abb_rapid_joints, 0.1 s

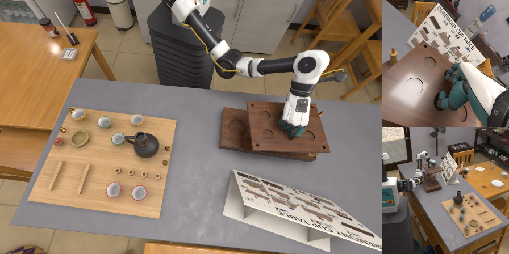R joints 60 15 70 -22 -105 45, 592 -446 225, 0 0 -100, 40 -92 0, 20, tips 18 22 108, 19 68 109, 6 45 63, -11 43 56, -22 41 51. Torso joints 348. Base. Camera 384 -832 791, -15 37 -91, 90 44 3
MoveAbsJ [59.8,15.3,69.9,-22.3,-104.7,44.5], vmax, fine, tool0;
g_MoveTo 19.5;
Set_thumb [17.7,22.1,107.9];
Set_index [19.0,68.4,109.0];
Set_middle [6.1,44.8,62.8];
Set_ring [-10.6,42.7,56.1];
Set_little [-22.1,41.5,50.7];
Set_torso [347.7];
Set_base [0.0,0.0,0.0];

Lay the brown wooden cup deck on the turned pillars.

MoveAbsJ [60.6,14.5,68.8,-23.1,-104.5,44.9], vmax, fine, tool0;
g_MoveTo 4.4;
Set_thumb [17.8,39.8,99.8];
Set_index [21.0,49.4,98.1];
Set_middle [6.0,44.8,62.7];
Set_ring [-10.8,42.9,55.9];
Set_little [-21.7,41.5,50.6];
Set_base [0.0,0.1,0.0];
